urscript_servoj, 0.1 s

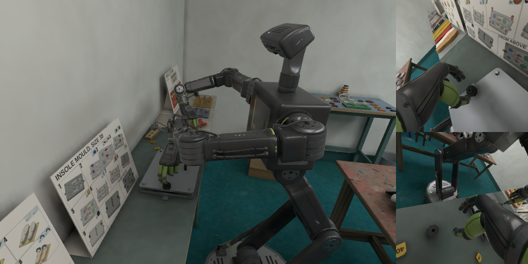R joints 91 84 -107 88 124 -92 -121, 313 -452 108, 0 1 -100, -50 87 1, 48, tips 15 15 125, 23 78 125, 6 78 125, -10 40 66, -22 39 59. L joints 81 -5 -98 80 67 -116 155, 440 -24 98, 1 0 -100, -32 -95 -1, 44, tips 15 -17 124, 23 -76 125, 6 -77 125, -10 -40 66, -22 -39 59. Torso joints 433. Base. Camera 418 799 699, -10 -89 -44, -99 9 5
servoj([1.5918, 1.4613, -1.8753, 1.5325, 2.1635, -1.5989, -2.1059]) # right
rq_move(127) # right
set_thumb([0.015, 0.015, 0.125]) # right
set_index([0.023, 0.078, 0.125]) # right
set_middle([0.006, 0.078, 0.125]) # right
set_ring([-0.010, 0.040, 0.066]) # right
set_little([-0.022, 0.039, 0.059]) # right
servoj([1.4123, -0.0863, -1.7097, 1.4000, 1.1667, -2.0182, 2.7131]) # left
rq_move(139) # left
set_thumb([0.015, -0.017, 0.124]) # left
set_index([0.023, -0.076, 0.125]) # left
set_middle([0.006, -0.077, 0.125]) # left
set_ring([-0.010, -0.040, 0.066]) # left
set_little([-0.022, -0.039, 0.059]) # left
set_torso([0.433])
set_base([0.000, 0.000, 0.0000])

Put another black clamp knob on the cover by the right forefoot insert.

servoj([1.5201, 1.4316, -1.9087, 1.3976, 2.1133, -1.6248, -2.3254]) # right
rq_move(128) # right
set_index([0.023, 0.079, 0.125]) # right
set_middle([0.006, 0.079, 0.125]) # right
set_ring([-0.010, 0.040, 0.065]) # right
set_little([-0.021, 0.039, 0.060]) # right
servoj([1.3947, -0.0936, -1.7111, 1.3708, 1.1679, -2.0104, 2.7259]) # left
set_little([-0.021, -0.039, 0.060]) # left
set_base([0.000, 0.000, -0.0004])
